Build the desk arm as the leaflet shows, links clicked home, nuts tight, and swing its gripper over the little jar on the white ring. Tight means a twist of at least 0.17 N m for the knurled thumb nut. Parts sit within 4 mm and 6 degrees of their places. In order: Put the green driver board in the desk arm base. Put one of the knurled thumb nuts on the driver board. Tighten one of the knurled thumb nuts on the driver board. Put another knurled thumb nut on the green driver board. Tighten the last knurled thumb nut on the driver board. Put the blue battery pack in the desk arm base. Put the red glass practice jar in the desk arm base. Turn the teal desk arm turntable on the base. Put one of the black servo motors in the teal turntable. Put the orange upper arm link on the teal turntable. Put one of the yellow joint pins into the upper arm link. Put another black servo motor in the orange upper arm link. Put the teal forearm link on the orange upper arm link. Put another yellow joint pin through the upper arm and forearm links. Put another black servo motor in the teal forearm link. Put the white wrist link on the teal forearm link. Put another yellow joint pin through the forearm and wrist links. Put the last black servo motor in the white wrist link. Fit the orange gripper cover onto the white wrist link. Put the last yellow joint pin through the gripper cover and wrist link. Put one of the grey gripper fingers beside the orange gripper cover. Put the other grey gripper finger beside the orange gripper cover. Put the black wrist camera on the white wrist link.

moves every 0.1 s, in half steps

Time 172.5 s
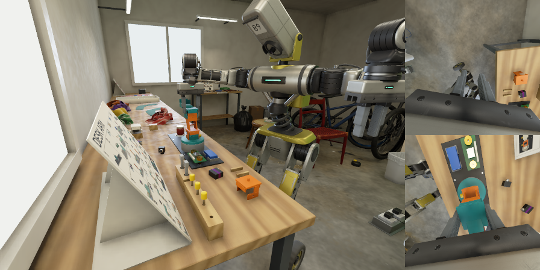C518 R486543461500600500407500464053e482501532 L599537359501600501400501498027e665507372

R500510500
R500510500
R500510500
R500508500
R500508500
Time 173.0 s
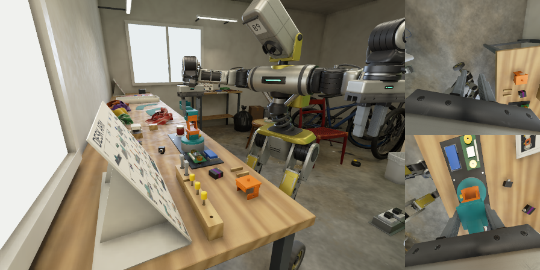C518 R486545462500600500407500464053e482502533 L599537359501600501400501498027e665507372

R500508500
hold
R500508500
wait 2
R500500500
hold
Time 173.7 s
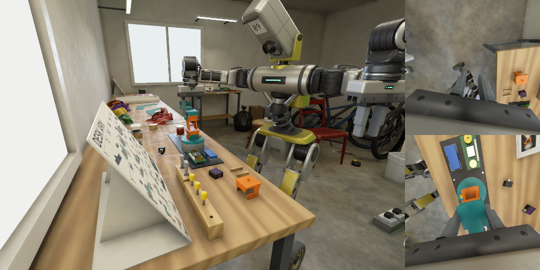C518 R486546462500600500407500464053e482503533 L599537359501600501400501498027e665507372

hold
hold
R500500500500500500514
R500500500500500500511
hold
hold
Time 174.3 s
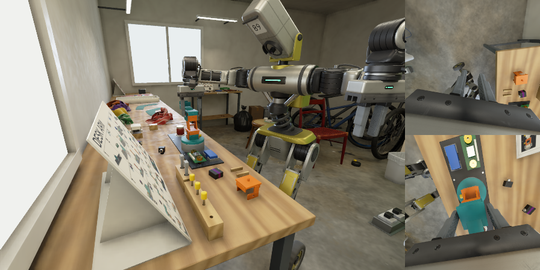C518 R486546462500600500407500464064e482503533 L599537359501600501400501498027e665507372

R500498500 L498498501500502500500
R499478498498500501500 L489484499497518502500
R499452498496500501500 L475468497492538506500
R496422505482504503500 L449470496487560510500
R494402515469508506500 L429484497483576511500
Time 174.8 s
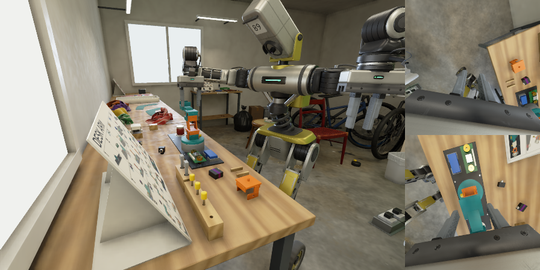C518 R485533462497600491406494466064e483500535 L591531358494600495405496532027e660507369

R489412539469512506500 L419500497477584510500
R483434563478518507500 L416512497473588508506
R476464590488526504500 L418518495471588505500
R472488610497532502500 L422522494470588503500
R470512622504536499500 L426524496466586501500e475508491
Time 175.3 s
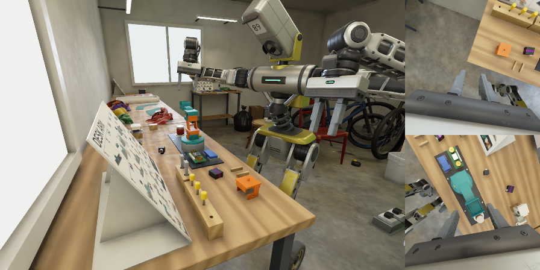C518 R479521485488597478402486490064e491500558 L569535357479596480460510591033e648510364

R472526620511536494500 L429524497462584499500
R476544610517534489500 L429522494458584495500
R482556595521532484500 L431526493455582492500
R491558563521522481500 L432526494454580490500
R497550532518510484500 L434526496453580488500
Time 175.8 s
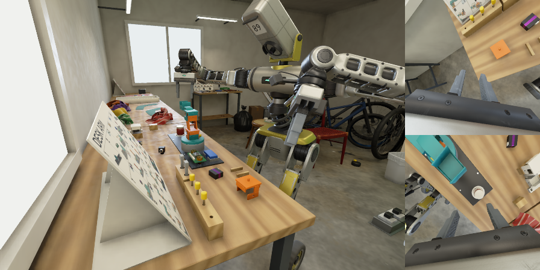C518 R475534509497600496401498515064e502505573 L550542356463586465534548581033e639513362

R500530513513504490500 L432526494449576486500
L432526494445574485500
R500502500 L434526496444572480500
L434526496443570479500
L431528496440566478500e457506500
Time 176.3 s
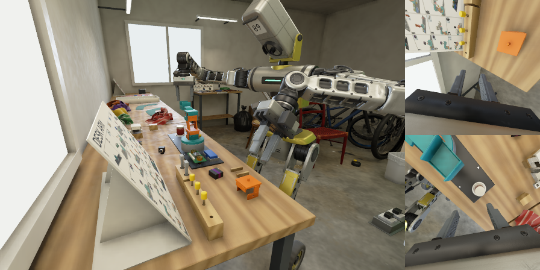C518 R475537510500600500401500516064e501506573 L531549355449572454578561509033e629517362

L429530494436564476500e453502501
L427532494434560473500
L425534492432558472500
L426540489434554470500
L429544487437548471500
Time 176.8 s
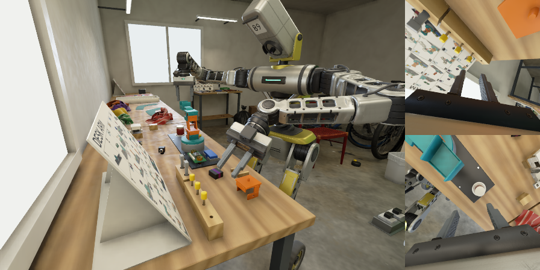C518 R475537510500600500401500516064e502505573 L510559353438556445575521437033e615519363

L445546487450534478500
L466542486466520486500e468500507
L486526488484510492500e478494504
L495506494e493492501
Le500498500
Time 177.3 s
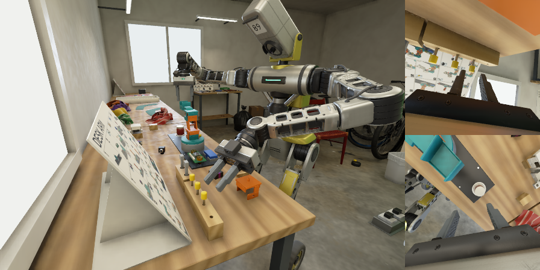C518 R475537510500600500401500516064e501505573 L504566351435550443565499424033e607519365

hold
hold
R500500500
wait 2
L488508491
L475516481
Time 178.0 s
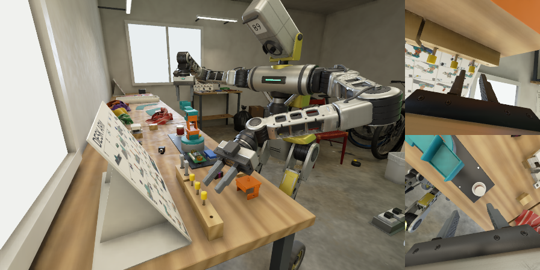C518 R475536510500600500401500516064e501505573 L502567349435550443566500425033e606520365

L474518480
L479514483
L488508491
hold
hold
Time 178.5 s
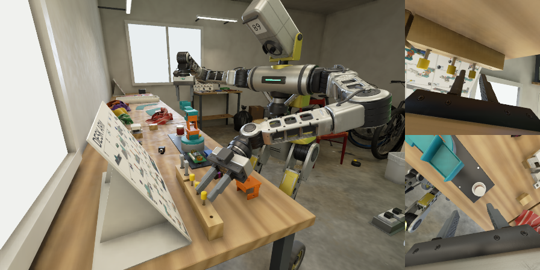C518 R475536510500600500401500516064e501505573 L498570346435550443566500425033e602521366

L500500500500500500468
hold
hold
hold
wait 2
L500472500
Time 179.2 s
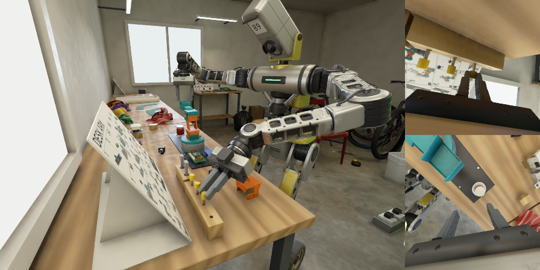C518 R475536510500600500401500516064e501505573 L498570346435550443566500425014e602521366

L498442501501500502500
L495414506509494505500
L492400519517488509500
R500500500 L482398542528482516500
L472408565537478522500
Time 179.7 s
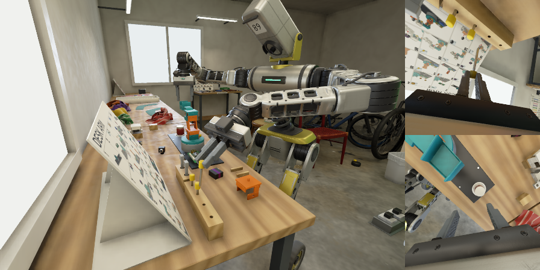C518 R475536510500600500401500516064e501505573 L496548351435552444571514431014e602512365

L469422585544472524500
L471434596547468524500
L474444606550466525500
L477452611552464525500
L484460613552460525500
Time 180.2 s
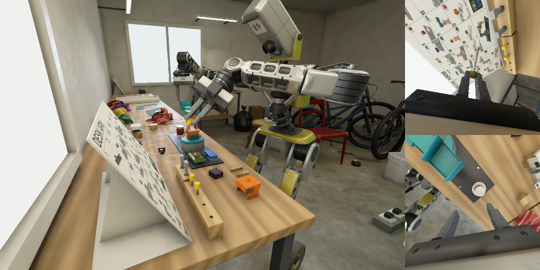C518 R475536510500600500401500516064e501505573 L489530378438562451578555471014e586508372

L491466619554456527500
L498474621555454525500
L503480622557452524500
Re500502500 L510486621556450523500e448488553
L517492623554448521500e458464547
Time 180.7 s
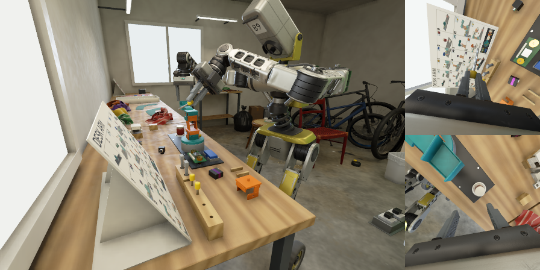C518 R475536510500600500401500516064e501505573 L489523411443571460561570537014e570507386

L523498624553446520500e466448547
L529504622555446518500e471444548
L536512619553446517500e477450546
L542516617552448515500e480448549
L547528613548448513500e482456549
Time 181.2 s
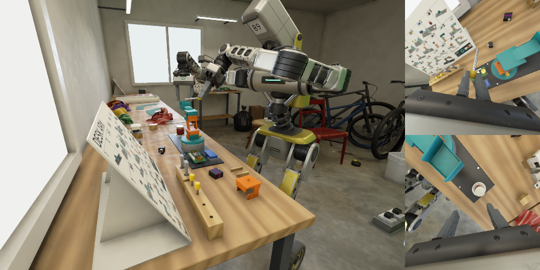C518 R475536510500600500401500516064e501505573 L498525444448580470518545588014e563493399

L549538609546448510500e481472550
L550550600542450508500e477500548
L549564589539454508500e479510544
L537576567535460506500e483520533
L520578542528468504500e486532521
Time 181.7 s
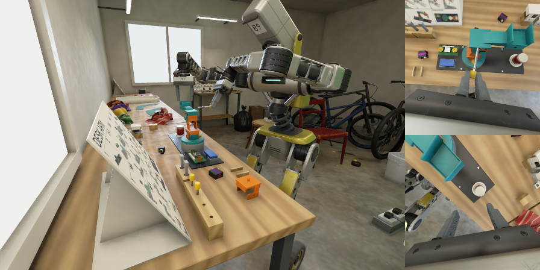C518 R475537510500600500401500516064e501505573 L511540469453586479474509596014e557492412

L502564519517478502500
L490544503508488501500
L490522497
hold
hold
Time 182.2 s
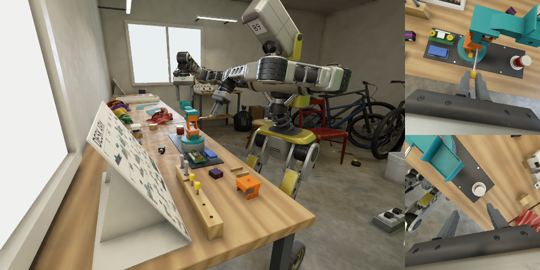C518 R475536510500600500401500516064e501505573 L510551471454587481463501593014e556498413

hold
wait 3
L498500501500500503500
L497498502501500507500
L495498504501500507500
L492498499
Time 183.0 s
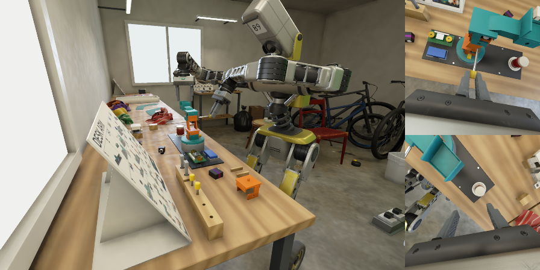C518 R475536510500600500401500516064e501505573 L509550472451585481463500593014e556498413

L490500497498500501500
L491500495
L491500495
L489500496
L489500496
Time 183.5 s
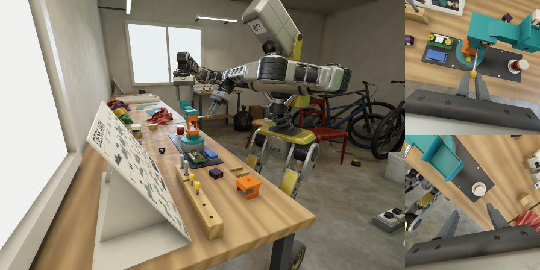C518 R475536510500600500401500516064e501505573 L507550471451585481463500593014e556498413

L489500496
L489500496
L489500496
L489500496
L490500497
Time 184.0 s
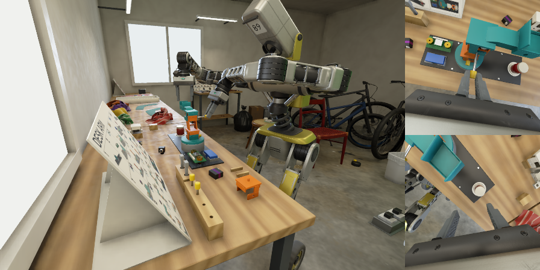C518 R475536510500600500401500516064e501505573 L504550469451585481463500593014e556498413

L490500497
L490500497
L489500496
L489500496
L489500496
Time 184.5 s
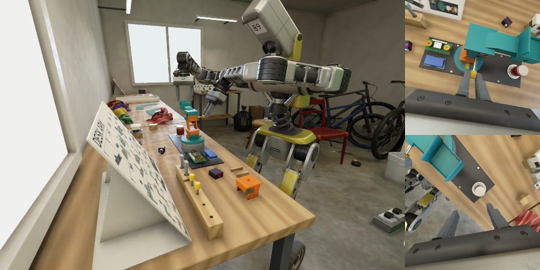C518 R475536510500600500401500516064e501505573 L501550468451585481463500593014e556498413

L489500496
L489500496
L489500496
L492500496
L492500496
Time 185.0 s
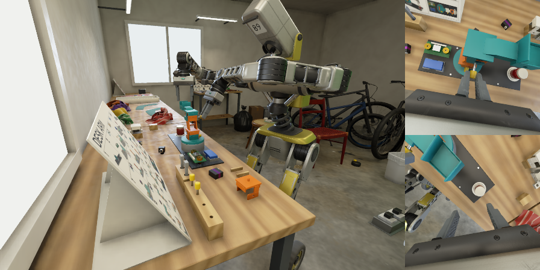C518 R475536510500600500401500516064e501505573 L498550467451585481464500593014e556498413

L489500496
L489500496
L490500497
L489500496
L489500496
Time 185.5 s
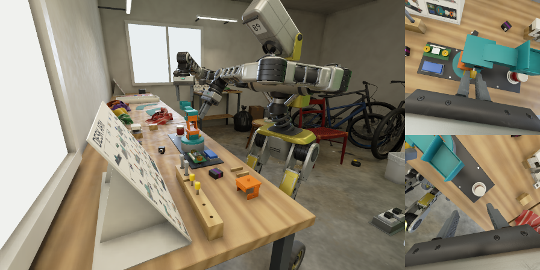C518 R475536510500600500401500516064e501505573 L495550466451585481463500593014e556499413

L489500496
L493500498
hold
hold
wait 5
L497500500500500500515
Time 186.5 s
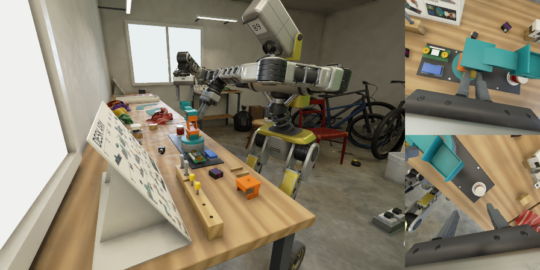C518 R475536510500600500401500516064e501505573 L494550466451585481463500593014e556499413

L497500500500500500513
hold
hold
L506488501
L518468507
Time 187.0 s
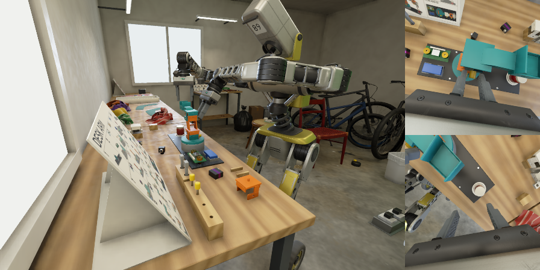C518 R475537510500600500401500516064e501505573 L495548466451585481463500593027e556498413

L521446507
L511426504
L503426500
L497442500
L496464498
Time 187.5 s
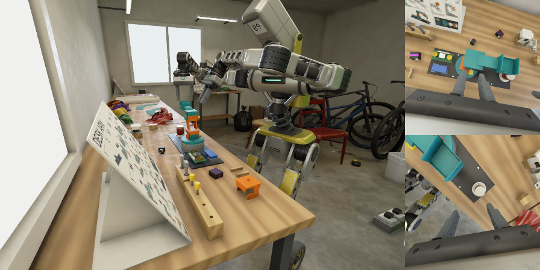C518 R475536510500600500401500516064e501505573 L497532467451585481463500593027e557490413

L497484500
hold
hold
B501500500
B509500496
B524500490
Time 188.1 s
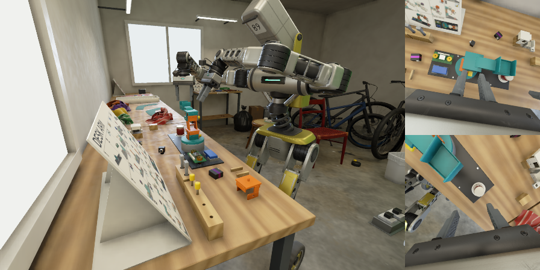C518 R474536510500600500401500516064e501505572 L495530466450585481464500593027e556489413

B540499484
B549499480
B551499479
R501500502 B546499481
B534500486
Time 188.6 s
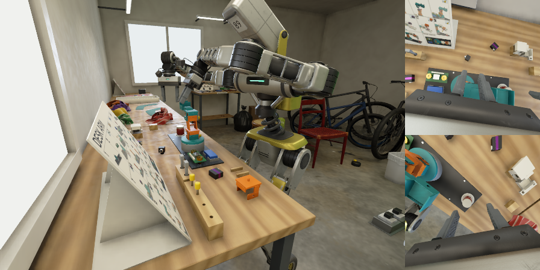C518 R455537503500600500403500523064e488505564 L473531458450585485471500596027e531489402

B518500492
hold
hold
hold
R499500498
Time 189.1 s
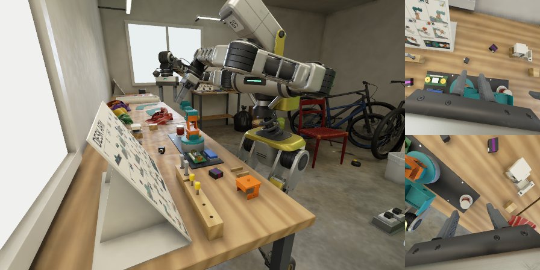C518 R454536503500600500403500524064e485505563 L471530458449585485472500596027e527489400

hold
hold
R499496498 L502496499
R494480495 L512480486503496498500
R485468487 L525464468508490497500
R467482470500502500500 L546462439512484496500
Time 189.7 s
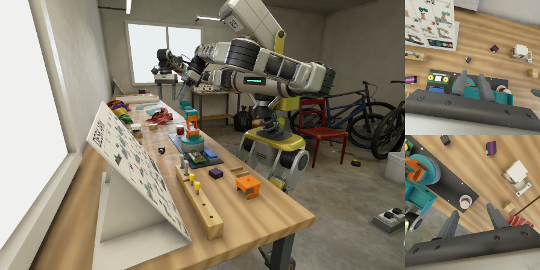C518 R452534502500600500403500524064e483505561 L473528456451586485470499595027e528487396

R450508455500502500494 L565470417512480493500
R435540442500502500500 L576482403515478491500
R427564435500502500500 L580490397515476491500e563490398
R424580435500504500500 L581496396517474489500e575488401
R425586436 L583498398516472488500
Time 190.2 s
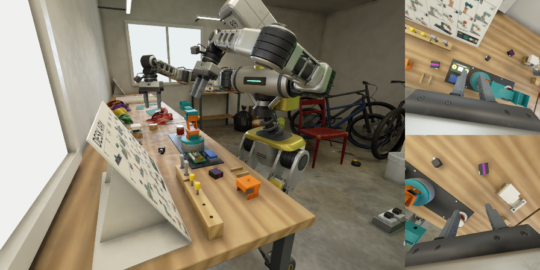C518 R434544486501600500404501527058e471506546 L494521429460591489449488585027e543486370

R428590440500502503500 L583502398515470486500e586508415
R431592440500502503500 L583504398515468486500e604500419
R437594445500504503500 L583502398516468488500e613508427
R446594453 L583504398515468486500e615522436
R465580471 L583508398513468485500
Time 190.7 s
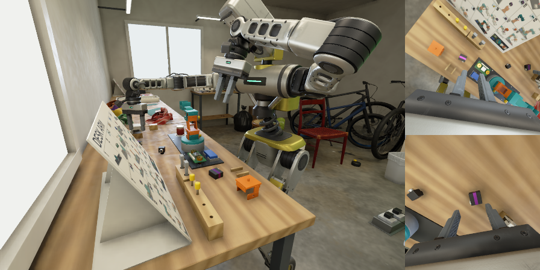C518 R417569471501600500404501530058e463514526 L516522401473596493425484564027e571489348

R484560489 L583508398512468486500
R496532498 L584508397512468486500
R499512498 L584510397509468485500
R500502500 L581512396509468485500
L581514396507468487500
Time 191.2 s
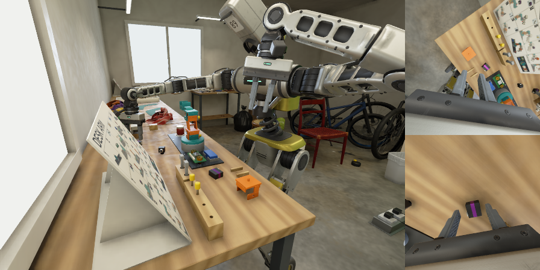C518 R415578469500600500404500529058e463517523 L538524373486599497408488538027e604498342

L583516398507470487500
L581520399505472486500
L578528401505474486500
L571536409504476489500
L551542435501482492500
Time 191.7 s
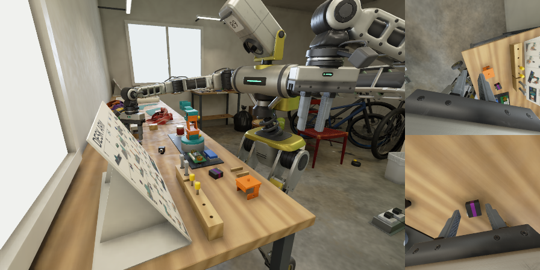C518 R415577470500600500404500529058e463517524 L559531347497600501401497512027e627505347

L529540462499488493500
L512526483
hold
L502502499500498500500
L499500498
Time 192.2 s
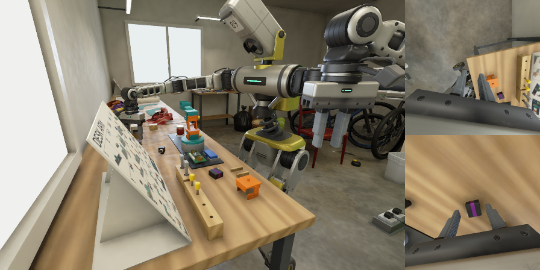C518 R415577470500600500404500529058e463517524 L563537342500600501400500507027e631506349

hold
R500502500
R500518503
R500534503
R500536503
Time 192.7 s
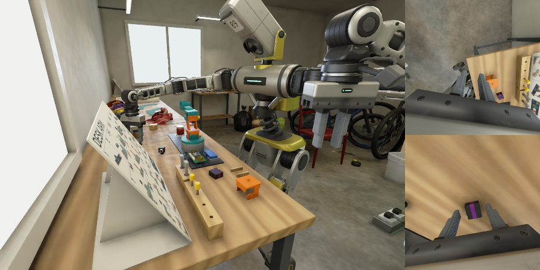C518 R415581470500600500404500529058e463518523 L563537342500600501400500506027e631506349

R500530503
R500518503
hold
hold
R500500500500500500460
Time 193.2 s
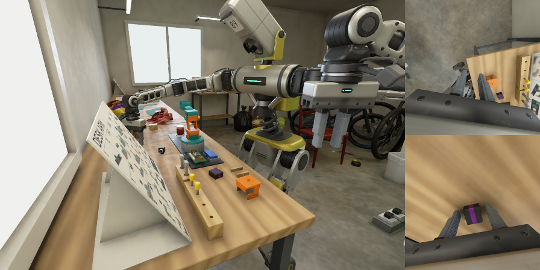C518 R415585470500600500404500529058e463520523 L563537342500600501400500506027e631506349

R500500500500500500460
R500500500500500500460
R500500500500500500490
R500500500500500500490
R500500500500500500490
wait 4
R500494500e499488498 L500496500e498494501
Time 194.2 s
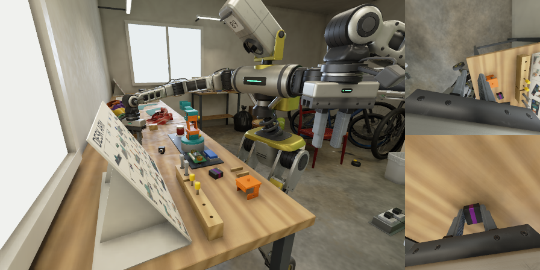C518 R415585470500600500404500529035e463520523 L563536342500600501400500506027e631506349

R500482500e499476498 L500482500e500478500
R500466500e499464498 L500466500e500462500
R500456500e500456500 L501454502e500454500
R500452500e500452500 L500452500e500454500
R500456500e499456498 L500458500e500456500
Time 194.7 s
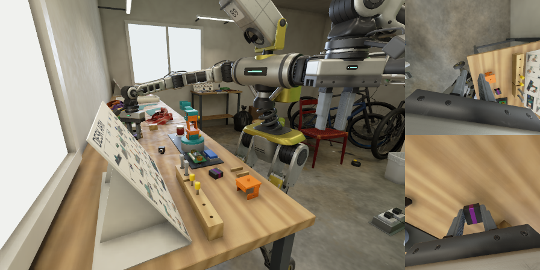C518 R415575470500600500404500529035e463510523 L563526342500600501400500506027e631496349

R500470500e499468498 L500472500e500466500
R500486500 L500488500
hold
hold
hold
L500498500
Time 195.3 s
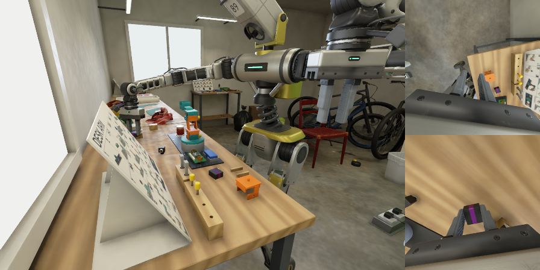C518 R415572470500600500404500529035e463506523 L563523342500600501400500506027e631492349

R502496499
R510474503500496500500
R524446504500490500500
R549424508500484500500
R573414512502478499500
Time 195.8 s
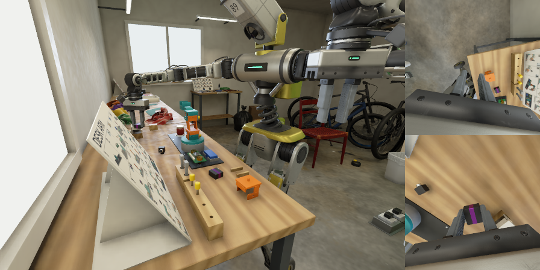C518 R420562471499600500403499523035e464502529 L563523342500600501400500506027e631492349

R588412515500472497500
R596416516500470497500
R599418517502470499500
R599418517502468499500
R602422517500468497500
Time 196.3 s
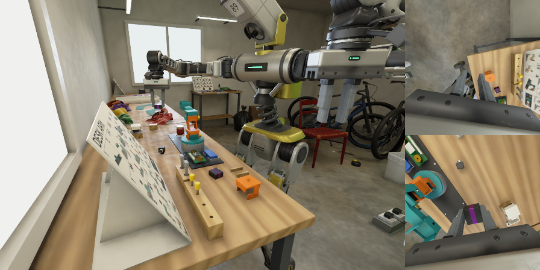C518 R448536476499600500400499492035e469495543 L563523342500600501400500506027e631492349

R605426517500468497500
R608434518500470497500
R605446517500472497500
R588474515502478499500e510484513
R567504511502484499500
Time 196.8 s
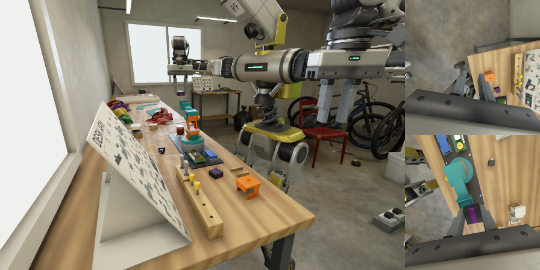C518 R474524480499600500405499468035e473490549 L563523342500600501400500506027e631492349

R541528507500490497500
R518538501500494497500
R506526501
hold
R500500500
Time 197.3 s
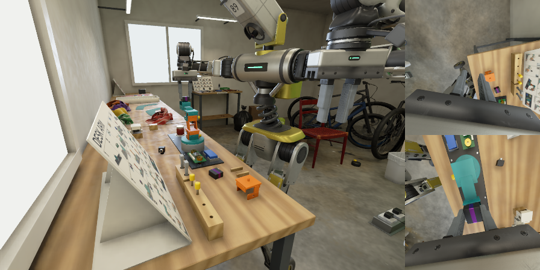C518 R478530481500600500407500464035e474492551 L563523342500600501400500506027e631492349

hold
hold
R500502500504498502500
R498504504511496504500
R498508504512498506500
R498510501
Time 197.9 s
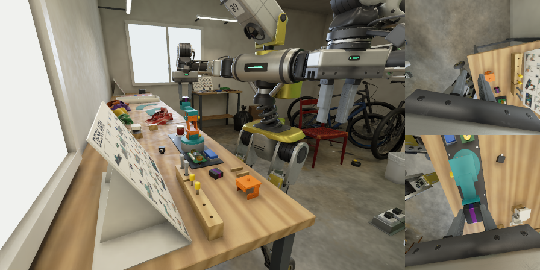C518 R478531481497600506407500463035e472491548 L563523342500600501400500506027e631492349

R500510500
R500510500
R500512500
R500512500
R500510500
